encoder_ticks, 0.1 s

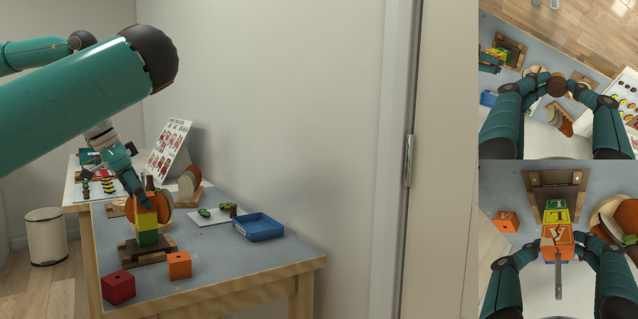R joints 144 43 -94 111 90 -83 24, 492 -10 131, 41 -13 -90, 29 96 0, 41, tips 0 -30 146, 12 28 147, -12 28 147. L joints 158 75 -103 100 -55 96 150, 468 202 264, 0 0 -100, -10 99 0, 22, tips 0 20 145, 12 -19 146, -12 -20 146. Torso joints 360. Base. Camera 130 -718 361, 68 71 -18, 72 -69 -2
3681,2539,977,3308,3067,1103,2321,41,0,-30,146,12,28,147,-12,28,147,3851,2905,877,3191,1418,3137,3752,22,0,20,145,12,-19,146,-12,-20,146,360,0,0,2048

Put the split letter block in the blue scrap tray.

3683,2540,979,3307,3070,1102,2319,25,0,-16,142,12,20,145,-12,19,145,3851,2905,877,3191,1418,3137,3752,8,0,5,140,12,-9,143,-12,-7,142,360,0,0,2048
